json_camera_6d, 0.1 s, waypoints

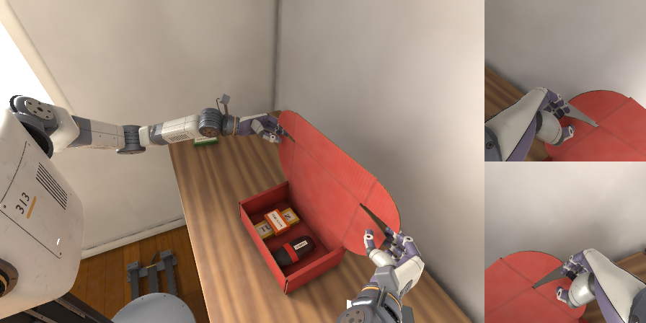R 287 152 527, 1 -46 89, 100 -4 -3, 25, tips 15 28 124, 21 68 125, 4 67 125, -12 65 122, -27 67 109. L 120 -77 778, 78 57 -26, -61 57 -55, 24, tips 15 -29 124, 21 -68 125, 4 -69 125, -12 -66 122, -28 -68 109. Camera 735, -6 -72 -69
{"right": {"position": [0.287, 0.152, 0.527], "rotation": [-0.055, -0.884, -0.464, 0.998, -0.044, -0.035], "gripper": 0.025, "thumb": [0.015, 0.028, 0.124], "index": [0.021, 0.068, 0.125], "middle": [0.004, 0.067, 0.125], "ring": [-0.012, 0.065, 0.122], "little": [-0.027, 0.067, 0.109]}, "left": {"position": [0.120, -0.077, 0.778], "rotation": [0.163, -0.586, -0.794, -0.607, 0.575, -0.549], "gripper": 0.024, "thumb": [0.015, -0.029, 0.124], "index": [0.021, -0.068, 0.125], "middle": [0.004, -0.069, 0.125], "ring": [-0.012, -0.066, 0.122], "little": [-0.028, -0.068, 0.109]}}

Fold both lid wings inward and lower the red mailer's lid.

{"right": {"position": [0.281, 0.142, 0.537], "rotation": [-0.059, -0.883, -0.465, 0.998, -0.045, -0.040], "gripper": 0.021, "thumb": [0.015, 0.030, 0.125], "index": [0.021, 0.065, 0.125], "middle": [0.004, 0.063, 0.126], "ring": [-0.012, 0.060, 0.122], "little": [-0.027, 0.062, 0.109]}, "left": {"position": [0.126, -0.068, 0.768], "rotation": [0.164, -0.586, -0.794, -0.607, 0.575, -0.549], "gripper": 0.019, "thumb": [0.015, -0.031, 0.125], "index": [0.021, -0.064, 0.125], "middle": [0.004, -0.065, 0.125], "ring": [-0.012, -0.061, 0.122], "little": [-0.027, -0.062, 0.109]}}
